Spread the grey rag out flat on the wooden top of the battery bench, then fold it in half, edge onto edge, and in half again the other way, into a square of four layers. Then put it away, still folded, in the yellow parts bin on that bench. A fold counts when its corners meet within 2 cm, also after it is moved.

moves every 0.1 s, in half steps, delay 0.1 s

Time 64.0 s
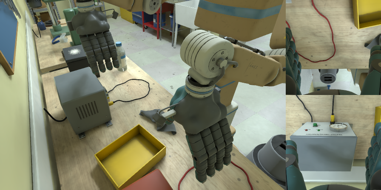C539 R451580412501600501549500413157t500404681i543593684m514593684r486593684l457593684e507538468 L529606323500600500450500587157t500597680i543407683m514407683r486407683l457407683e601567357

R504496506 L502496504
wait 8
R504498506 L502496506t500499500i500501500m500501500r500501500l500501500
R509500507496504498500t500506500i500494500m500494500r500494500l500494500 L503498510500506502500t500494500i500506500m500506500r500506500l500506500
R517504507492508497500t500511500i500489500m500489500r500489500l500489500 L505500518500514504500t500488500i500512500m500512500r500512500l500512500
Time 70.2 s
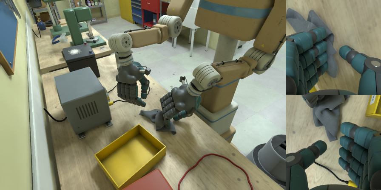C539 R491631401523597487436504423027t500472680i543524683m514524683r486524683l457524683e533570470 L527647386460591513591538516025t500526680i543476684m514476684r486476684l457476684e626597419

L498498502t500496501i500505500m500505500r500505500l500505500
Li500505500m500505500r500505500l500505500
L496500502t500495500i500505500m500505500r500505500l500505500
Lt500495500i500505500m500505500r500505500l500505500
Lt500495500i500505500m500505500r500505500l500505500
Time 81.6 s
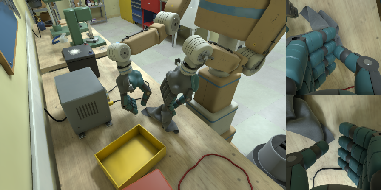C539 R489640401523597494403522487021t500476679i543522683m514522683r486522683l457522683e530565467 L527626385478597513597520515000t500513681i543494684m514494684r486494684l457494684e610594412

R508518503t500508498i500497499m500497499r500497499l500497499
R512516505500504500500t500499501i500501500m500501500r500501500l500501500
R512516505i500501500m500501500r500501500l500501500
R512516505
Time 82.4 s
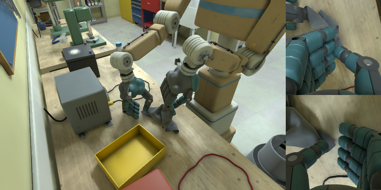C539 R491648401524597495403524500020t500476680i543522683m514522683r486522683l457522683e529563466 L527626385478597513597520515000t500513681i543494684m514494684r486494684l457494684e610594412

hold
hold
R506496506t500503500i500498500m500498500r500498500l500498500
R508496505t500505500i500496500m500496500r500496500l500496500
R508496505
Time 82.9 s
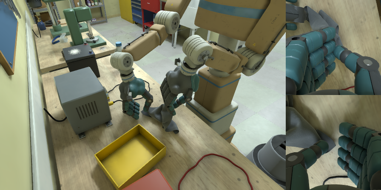C539 R492648401524597495403524500020t500476680i543521683m514521683r486521683l457521683e530564466 L527626385478597513597520515000t500513681i543494684m514494684r486494684l457494684e610594412

R508496503t500505500i500496500m500496500r500496500l500496500
R508496503t500505500i500496500m500496500r500496500l500496500
R508496503t500505500i500496500m500496500r500496500l500496500
Rt500505500i500496500m500496500r500496500l500496500
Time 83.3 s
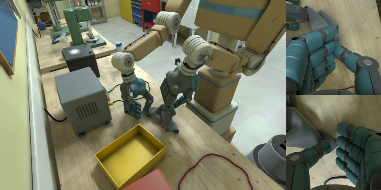C539 R493648401524597495403524500010t500481680i543517683m514517683r486517683l457517683e531565466 L527626385478597513597520515000t500513681i543494684m514494684r486494684l457494684e610594412

Rt500505500i500496500m500496500r500496500l500496500
R504496506t500505500i500496500m500496500r500496500l500496500
Rt500505500i500496500m500496500r500496500l500496500
Rt500505500i500496500m500496500r500496500l500496500
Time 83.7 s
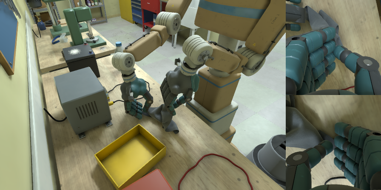C539 R493648401524597495403524500001t500486680i543512683m514512683r486512683l457512683e531565466 L527626385478597513597520515000t500513681i543494684m514494684r486494684l457494684e610594412

Rt500505500i500496500m500496500r500496500l500496500
Rt500505500i500496501m500496501r500496501l500496501
Ri500496500m500496500r500496500l500496500
Ri500495500m500495500r500495500l500495500
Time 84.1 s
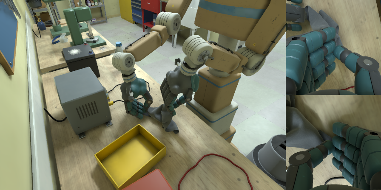C539 R493648401524597495403524500000t500490681i543508683m514508683r486508683l457508683e531565466 L527626385478597513597520515000t500513681i543494684m514494684r486494684l457494684e610594412

Rt500505498i500498499m500498499r500498499l500498499
Rt500508497i500497499m500497499r500497499l500497499
Rt500511495i500496498m500496498r500496498l500496498
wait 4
R505492508
R507492510
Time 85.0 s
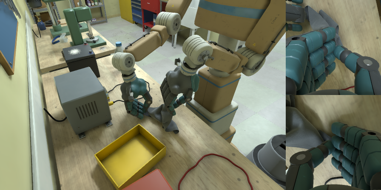C539 R493648401524597495403524500000t500491681i543507684m514507684r486507684l457507684e531565466 L527626385478597513597520515000t500513681i543494684m514494684r486494684l457494684e610594412

hold
R504494506
hold
hold
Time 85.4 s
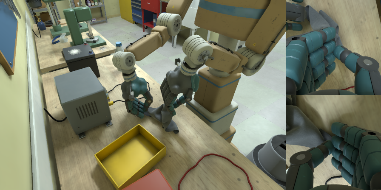C539 R494648402524597495403524500000t500491681i543507684m514507684r486507684l457507684e532567467 L527626385478597513597520515000t500513681i543494684m514494684r486494684l457494684e610594412

R503484510500506500500
R501470518498516500500
R500458526498524500500
R500450532498528498500
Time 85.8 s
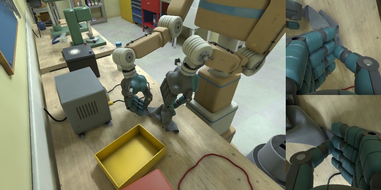C539 R493644404523597492403524508000t500491681i543507684m514507684r486507684l457507684e534570469 L527626385478597513597520515000t500513681i543494684m514494684r486494684l457494684e610594412

R502454528498526498500
R502466522500520498500t500499500i500501500m500501500r500501500l500501500
R501480512500512498500
hold
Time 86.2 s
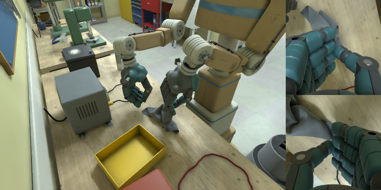C539 R493636408522597487406524523000t500490681i543507684m514507684r486507684l457507684e538576475 L527626385478597513597520515000t500513681i543494684m514494684r486494684l457494684e610594412

Rt500500499
hold
hold
hold
R502498500t500501499i500499499m500499499r500499499l500499499
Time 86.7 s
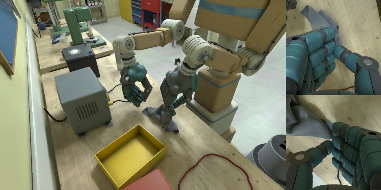C539 R493636408522597487406525524000t500489681i543508684m514508684r486508684l457508684e538576475 L527626385478597513597520515000t500513681i543494684m514494684r486494684l457494684e610594412

hold
Rt500502499
hold
Rt500503499i500499500m500499500r500499500l500499500
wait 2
Rt500502500
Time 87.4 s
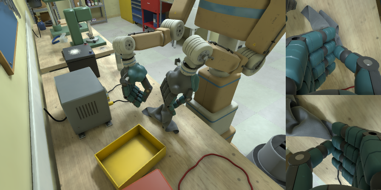C539 R493636408522597487406525524000t500489681i543507684m514507684r486507684l457507684e538576475 L527626385478597513597520515000t500513681i543494684m514494684r486494684l457494684e610594412

hold
hold
Rt500501500
Rt500501499
Ri500499500m500499500r500499500l500499500
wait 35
R502496506496492502500i500501500m500501500r500501500l500501500 L498488504504498502500
R501496510488484503500t500495500i500506500m500506500r500506500l500506500 L492476507506498504500
R501496516478472506500t500488500i500512500m500515501r500515501l500512500 L488462507510498505500
R500498522473462508500t500487500i500511499m500511499r500511499l500511499 L483452509515496507500
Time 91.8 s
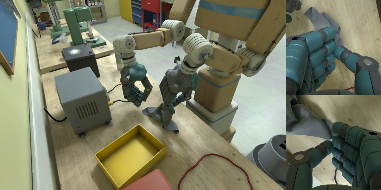C539 R493636409522596483404524515000t500488680i543510684m514510684r486510684l457510684e539577476 L526623386476596516596521517000t500513681i543494684m514494684r486494684l457494684e610594411

R500498526469458508500t500487500i500512500m500512500r500512500l500512500 L481446510517494509500
R500498524466456507500t500491500 L479444512519494509500
R498498524466456507500i500505500m500505500r500505500l500505500 L481444511519496509500
R498498524467456509500 L479442510519496509500
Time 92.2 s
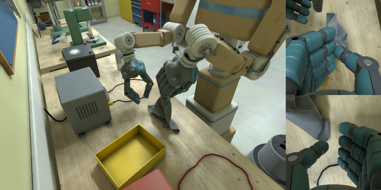C539 R493636413524592468404518479022t500475681i543523684m514523684r486523684l457523684e541583486 L521612388470592526594524523000t500513681i543494684m514494684r486494684l457494684e608592401

R498498524467458509500 L479444510519496509500
R500500522468460506500 L481446510519496509500
R499498516476468506500 L486458507515496507500
R501498512484480503500 L492472505508498505500
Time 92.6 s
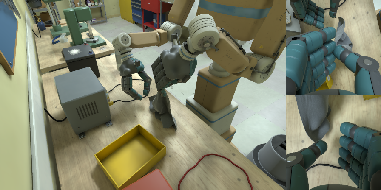C539 R492636417530585456413505451025t500473681i543524684m514524684r486524684l457524684e539586496 L517602389464586536592526529000t500513681i543494684m514494684r486494684l457494684e606589392

R502498506494490500500 L498486504
hold
R502496502500500500500
hold
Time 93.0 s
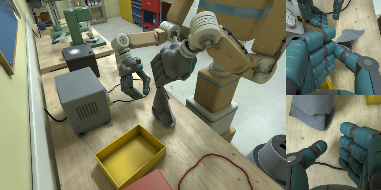C539 R492636418533582453418500442025t500473681i543524684m514524684r486524684l457524684e537586498 L516598390462584539591527531000t500513681i543494684m514494684r486494684l457494684e606588389

R502496502
hold
hold
R502496500 L502498500
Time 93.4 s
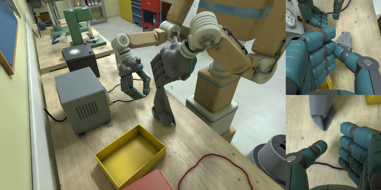C539 R492636418533582453418500443025t500473681i543524684m514524684r486524684l457524684e537586498 L516598390462584539591527531000t500513681i543494684m514494684r486494684l457494684e606589389

hold
hold
hold
L502496502500498500500
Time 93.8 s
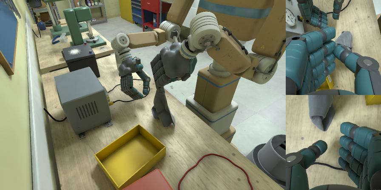C539 R492636418533582453418500443025t500473681i543524684m514524684r486524684l457524684e537586498 L516599389462584539591527531000t500513681i543494684m514494684r486494684l457494684e606588389

hold
L502498504500500500500
hold
hold
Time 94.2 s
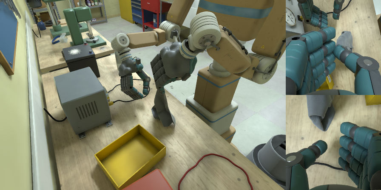C539 R492636418533582453418500443025t500473681i543524684m514524684r486524684l457524684e537586498 L516599390462584539591527531000t500513681i543494684m514494684r486494684l457494684e606589389

hold
hold
hold
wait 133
L504484500500504502500
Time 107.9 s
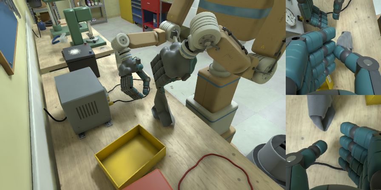C539 R492636418533582453418500443025t500473681i543524684m514524684r486524684l457524684e537586498 L516599390462584539591527531000t500513681i543494684m514494684r486494684l457494684e606589389

L504468498498508506500
L504446496497512512500
L506430494497516516500
L507420491495522518500
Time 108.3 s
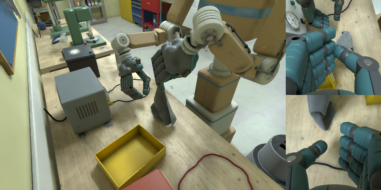C539 R492636418533582453418500443025t500473681i543524684m514524684r486524684l457524684e537586498 L516593389460583540591532526000t500513681i543494684m514494684r486494684l457494684e606587385

L505418492494528521500
L504432494488538525500
L504450496478548530500
L504468498471558534500
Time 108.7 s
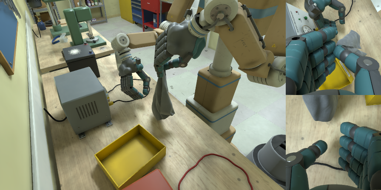C539 R492636418533582453418500443025t500473681i543524684m514524684r486524684l457524684e537586498 L517578387456579543589544509000t500513681i543494684m514494684r486494684l457494684e606581372

L504478498465566537500
L502482496461568539500
L502482496461570539500
L504482498459570539500
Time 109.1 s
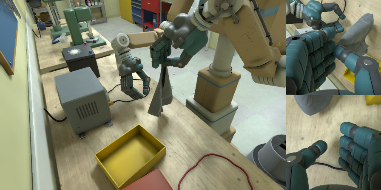C539 R492636418533582453418500443025t500473681i543524684m514524684r486524684l457524684e537586498 L517572386455578544563563454000t500513681i543494684m514494684r486494684l457494684e606578367

L504484498459572541500
L504488498459572541500
L502492498461570539500
L502494500461568539500
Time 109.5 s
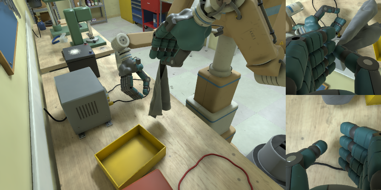C539 R492636418533582453418500443025t500473681i543524684m514524684r486524684l457524684e537586498 L518569384455578545509553416000t500513681i543494684m514494684r486494684l457494684e605576364

L502496500461568539500
L504496500461568539500
L504496502461568539500
L504496502461566537500
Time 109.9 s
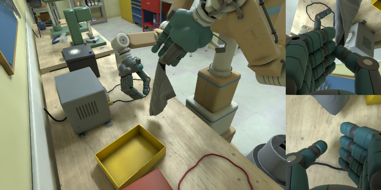C539 R492636418533582453418500443025t500473681i543524684m514524684r486524684l457524684e537586498 L518569384455578545453522415000t500513681i543494684m514494684r486494684l457494684e606575364

L502496500465562535500
L502496500474546526500
L502498502483530517500
L502498504491514509500
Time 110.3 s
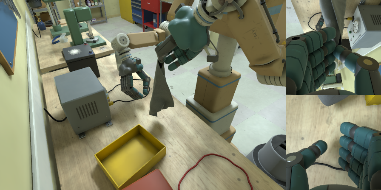C539 R492636418533582453418500443025t500473681i543524684m514524684r486524684l457524684e537586498 L518569383456578545420488442000t500513681i543494684m514494684r486494684l457494684e606575363

hold
hold
L502496502500500500500
hold
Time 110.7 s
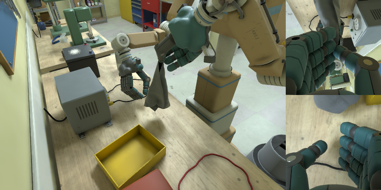C539 R492636418533582453418500443025t500473681i543524684m514524684r486524684l457524684e537586498 L518569383455578544417482448000t500513681i543494684m514494684r486494684l457494684e606575363

hold
hold
hold
hold
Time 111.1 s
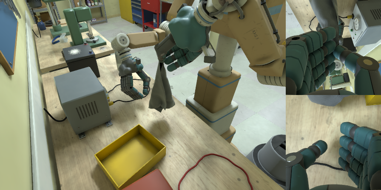C539 R492636418533582453418500443025t500473681i543524684m514524684r486524684l457524684e537586498 L518569383455578545417482448000t500513681i543494684m514494684r486494684l457494684e606575363

hold
hold
hold
hold
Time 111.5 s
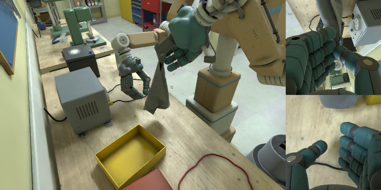C539 R492636418533582453418500443025t500473681i543524684m514524684r486524684l457524684e537586498 L518569383455578545417482448000t500513681i543494684m514494684r486494684l457494684e606575363

hold
hold
hold
hold
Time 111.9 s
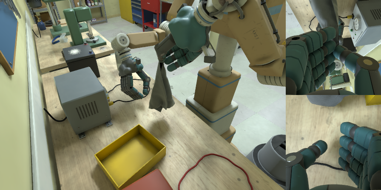C539 R492636418533582453418500443025t500473681i543524684m514524684r486524684l457524684e537586498 L518569383455578545417482448000t500513681i543494684m514494684r486494684l457494684e606575363

hold
hold
hold
hold
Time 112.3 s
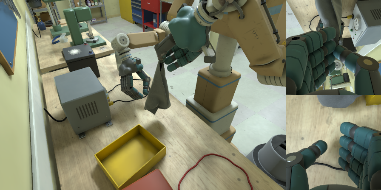C539 R492636418533582453418500443025t500473681i543524684m514524684r486524684l457524684e537586498 L518569383455578545417482448000t500513681i543494684m514494684r486494684l457494684e606575363

hold
hold
hold
hold
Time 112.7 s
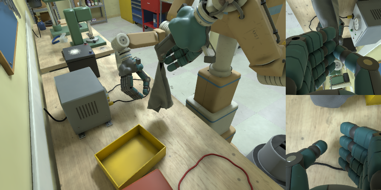C539 R492636418533582453418500443025t500473681i543524684m514524684r486524684l457524684e537586498 L518569383455578545417482448000t500513681i543494684m514494684r486494684l457494684e606575363

hold
hold
hold
hold
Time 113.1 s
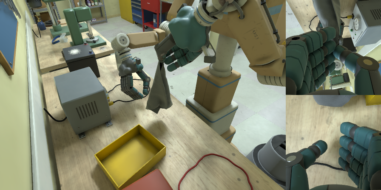C539 R492636418533582453418500443025t500473681i543524684m514524684r486524684l457524684e537586498 L518569383455578545417482448000t500513681i543494684m514494684r486494684l457494684e606575363

hold
hold
hold
hold
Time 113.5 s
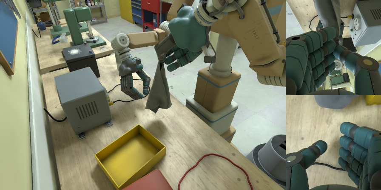C539 R492636418533582453418500443025t500473681i543524684m514524684r486524684l457524684e537586498 L518569383455578545417482448000t500513681i543494684m514494684r486494684l457494684e606575363

hold
hold
hold
hold
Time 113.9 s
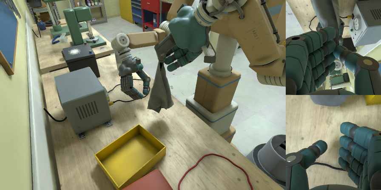C539 R492636418533582453418500443025t500473681i543524684m514524684r486524684l457524684e537586498 L518569383455578545417482448000t500513681i543494684m514494684r486494684l457494684e606575363

hold
hold
hold
hold
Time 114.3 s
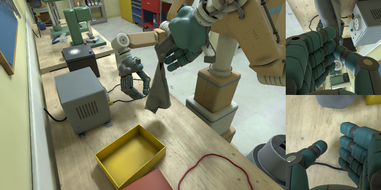C539 R492636418533582453418500443025t500473681i543524684m514524684r486524684l457524684e537586498 L518569383455578545417482448000t500513681i543494684m514494684r486494684l457494684e606575363

hold
hold
hold
hold
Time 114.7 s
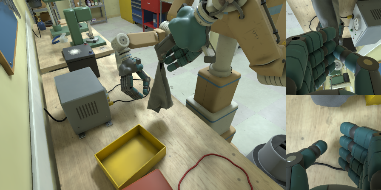C539 R492636418533582453418500443025t500473681i543524684m514524684r486524684l457524684e537586498 L518569383455578545417482448000t500513681i543494684m514494684r486494684l457494684e606575363

hold
hold
hold
hold
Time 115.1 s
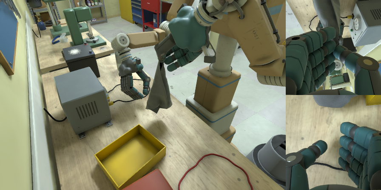C539 R492636418533582453418500443025t500473681i543524684m514524684r486524684l457524684e537586498 L518569383455578545417482448000t500513681i543494684m514494684r486494684l457494684e606575363

hold
L498498500500490500500
L496498496502474500500
L491500493506452500500
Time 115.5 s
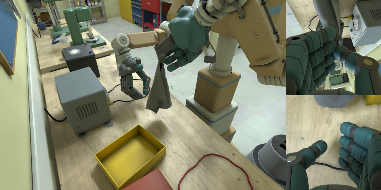C539 R492636418533582453418500443025t500473681i543524684m514524684r486524684l457524684e537586498 L518569383454578543418482445000t500513681i543494684m514494684r486494684l457494684e607575363

L487502489510434499500
L483502487512424499500
L479502486510422499500
L479502486510422497500
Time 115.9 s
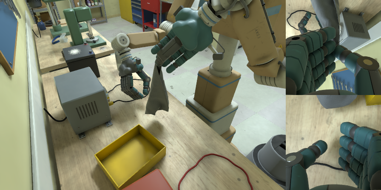C539 R492636418533582453418500443025t500473681i543524684m514524684r486524684l457524684e537586498 L515570379440576525449488415000t500513681i543494684m514494684r486494684l457494684e609581371

L479502488514422497500
L483502489522422498500
L489502493530426500500
L496500496538430501500
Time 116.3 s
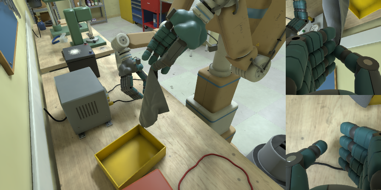C539 R492636418533582453418500443025t500473681i543524684m514524684r486524684l457524684e537586498 L510571376435576498504500400000t500513681i543494684m514494684r486494684l457494684e600587393

L498500500544434505500
L500500500549438506500
L502500500549438506500
L500500500549438506500
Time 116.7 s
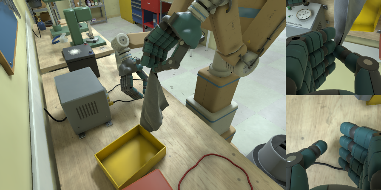C539 R492636418533582453418500443025t500473681i543524684m514524684r486524684l457524684e537586498 L509572375436577490550531419000t500513681i543494684m514494684r486494684l457494684e596587401

L500500502549438508500
L500498500549440508500
L500498500545442507500
L502498500535456505500
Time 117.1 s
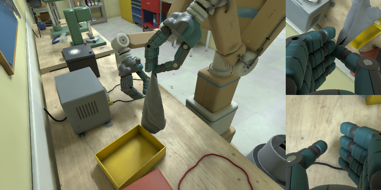C539 R492636418533582453418500443025t500473681i543524684m514524684r486524684l457524684e537586498 L508572375437577490573554459000t500513681i543494684m514494684r486494684l457494684e596587402

L502498502522472504500
L502498502510486501500
hold
L502496502500500500500
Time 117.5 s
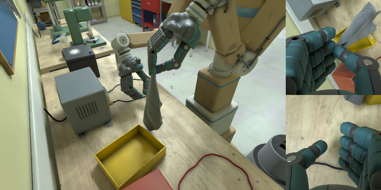C539 R492636418533582453418500443025t500473681i543524684m514524684r486524684l457524684e537586498 L508572374438578489578562495000t500513681i543494684m514494684r486494684l457494684e595587402

hold
hold
hold
hold
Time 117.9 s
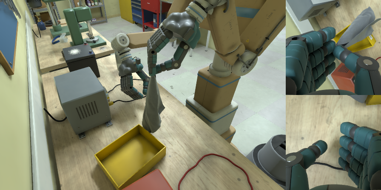C539 R492636418533582453418500443025t500473681i543524684m514524684r486524684l457524684e537586498 L508572374438578489578562495000t500513681i543494684m514494684r486494684l457494684e595587402

hold
hold
hold
hold
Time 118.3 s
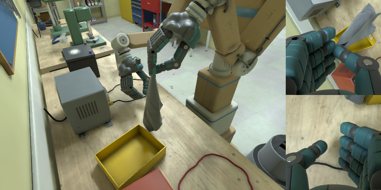C539 R492636418533582453418500443025t500473681i543524684m514524684r486524684l457524684e537586498 L508572374438578489578562495000t500513681i543494684m514494684r486494684l457494684e595587402

hold
hold
hold
hold
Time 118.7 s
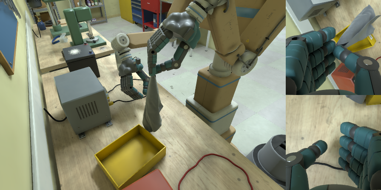C539 R492636418533582453418500443025t500473681i543524684m514524684r486524684l457524684e537586498 L508572374438578489578562495000t500513681i543494684m514494684r486494684l457494684e595587402

hold
hold
hold
hold
